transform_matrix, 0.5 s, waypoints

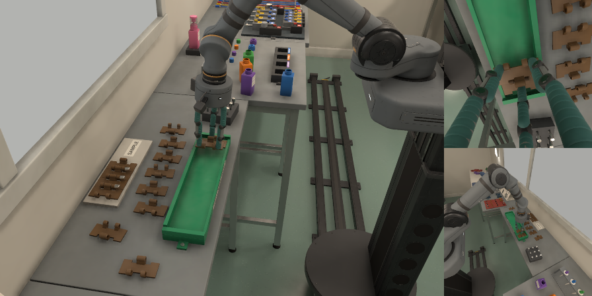R 584 142 66, 7 0 -100, 86 51 6, 50. Base. Camera 388 1060 721, 14 -80 -59, -98 -18 0
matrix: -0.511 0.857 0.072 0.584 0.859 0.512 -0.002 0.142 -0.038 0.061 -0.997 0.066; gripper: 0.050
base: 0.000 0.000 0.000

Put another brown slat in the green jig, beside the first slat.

matrix: -0.511 0.857 0.064 0.581 0.859 0.512 0.000 0.145 -0.033 0.055 -0.998 0.064; gripper: 0.045
